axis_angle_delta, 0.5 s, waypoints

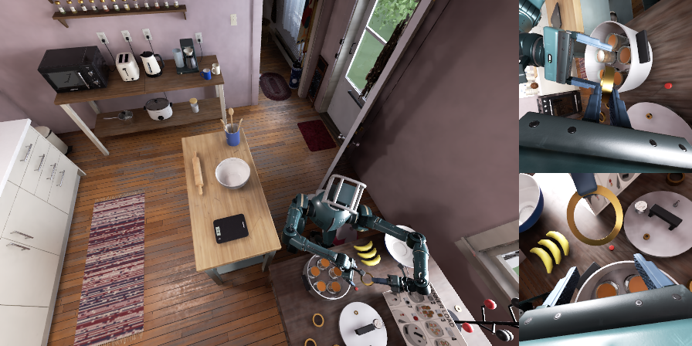R 443 117 230, 11 61 -79, 98 -18 0, 90. L 462 208 288, -6 -76 -65, 6 64 -76, 14. Base. Camera 744 -439 1565, -55 -6 -83, -18 98 4

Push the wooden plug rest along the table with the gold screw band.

right position: 0.0 0.0 0.1; rotation: 0.32 -0.72 -0.61 0.1
left position: 0.7 12.9 5.9; rotation: 0.32 -0.01 0.95 39.6; gripper: 0.7
base: 0.0 0.0 0.0
